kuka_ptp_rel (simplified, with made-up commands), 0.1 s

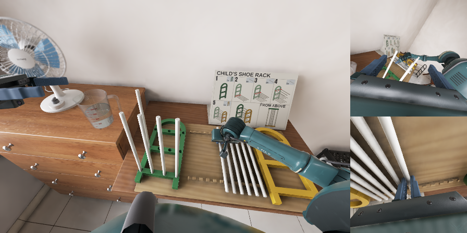R joints 25 48 -42 103 -149 77 -123, 486 -310 32, 40 -13 -91, 30 95 -1, 10. L joints 37 39 1 93 -57 89 -33, 463 224 409, 6 -100 -7, -95 -8 29, 110. Torso joints 487. Base. Camera 111 -16 582, 73 -14 -67, -19 -98 0

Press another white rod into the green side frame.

R: PTP_REL {A1 0.34, A2 -0.10, A3 0.90, A4 -0.21, A5 1.93, A6 0.78, A7 0.70}
R: GRIP(0.4)
L: PTP_REL {A1 0.04, A2 -0.02, A3 -0.04, A4 -0.06, A5 -0.02, A6 0.01, A7 -0.01}
